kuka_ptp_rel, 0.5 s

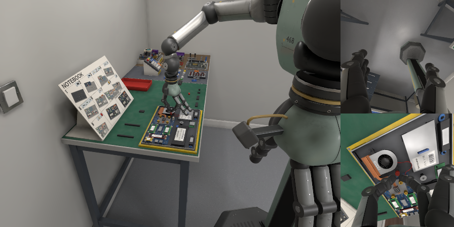R joints 71 68 -99 100 -65 -12 -22, 440 -407 62, 0 0 -100, -79 62 0, 4, tips 0 -12 145, 23 99 132, 0 10 146, -23 100 131. L joints 150 65 -138 128 -84 22 -126, 397 361 360, 0 0 -100, 1 -100 0, 126, tips 0 76 145, 23 -74 147, 0 -74 147, -23 -74 147. Torso joints 889. Base. Camera 592 545 620, -13 -84 -52, -99 15 0

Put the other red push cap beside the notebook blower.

R: PTP_REL {A1 1.86, A2 6.43, A3 1.51, A4 3.84, A5 -2.78, A6 1.44, A7 -4.02}
R: GRIP(16.1)
R: SET_thumb({thumb_x 0.0, thumb_y -7.0, thumb_z 0.0})
R: SET_middle({middle_x 0.0, middle_y 6.4, middle_z -0.2})
L: PTP_REL {A1 0.12, A2 0.04, A3 0.07, A4 0.22, A5 -0.06, A6 0.05, A7 0.19}
